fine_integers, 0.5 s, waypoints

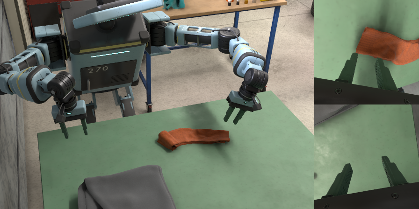R 574 -216 174, 2 11 -99, -15 -98 -11, 58. L 570 407 82, -6 -37 -93, -17 -91 37, 35. Base. Camera 1702 -267 1091, -77 24 -59, 30 95 0
57384,-21590,17385,-30259,2283,-175,5832,57022,40724,8178,27486,-2464,-351,3487,0,0,0

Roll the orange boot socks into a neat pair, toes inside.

57373,-21641,17366,-30257,2282,-180,5832,55047,35658,9422,28253,-1078,-212,3787,-6,0,-1
